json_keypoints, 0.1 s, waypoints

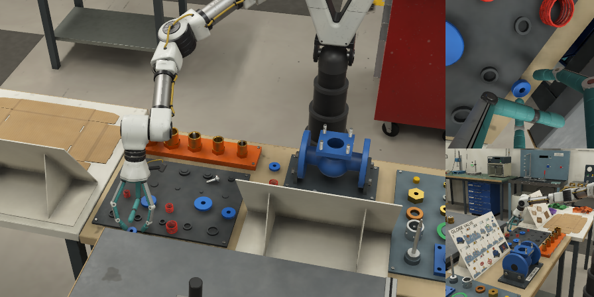R 756 -473 17, 37 4 -93, 92 9 38, 61, tips 0 54 154, 25 14 199, -25 14 200. Base. Camera 2001 115 1445, -74 -19 -65, -24 97 -2
{"arm": {"points": [711.3, -478.1, 128.0, 718.7, -477.0, 1.6, 793.6, -469.9, 32.1], "thumb": [0.0, 53.6, 154.3], "index": [25.0, 14.0, 199.5], "middle": [-25.3, 14.0, 199.7]}, "base": [0.0, 0.0, 0.000]}

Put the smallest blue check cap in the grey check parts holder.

{"arm": {"points": [712.2, -487.9, 120.0, 719.8, -486.9, -6.5, 794.7, -479.7, 24.1], "thumb": [0.0, 53.2, 154.5], "index": [24.2, 14.1, 200.0], "middle": [-25.2, 13.9, 199.8]}, "base": [0.0, -0.1, 0.000]}
